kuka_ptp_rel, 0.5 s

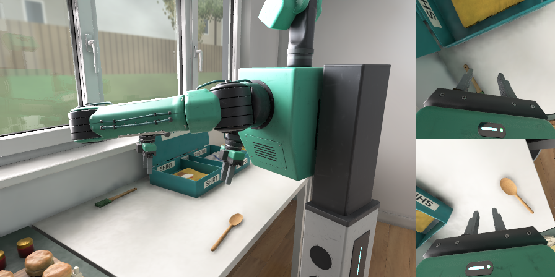R joints 88 7 -109 130 65 -68 50, 294 76 132, 5 23 -97, -98 21 0, 30. L joints 79 47 -92 100 77 -80 132, 604 253 127, 7 1 -100, -98 21 -6, 58. Torso joints 686. Base. Camera -470 733 543, 78 -58 -24, -60 -80 0

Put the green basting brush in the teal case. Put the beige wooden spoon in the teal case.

R: PTP_REL {A1 -2.16, A2 -8.82, A3 -1.99, A4 -1.90, A5 -0.94, A6 1.77, A7 -9.14}
R: GRIP(33.4)
L: PTP_REL {A1 -3.03, A2 6.55, A3 0.37, A4 0.42, A5 -1.74, A6 2.82, A7 10.19}
L: GRIP(63.7)
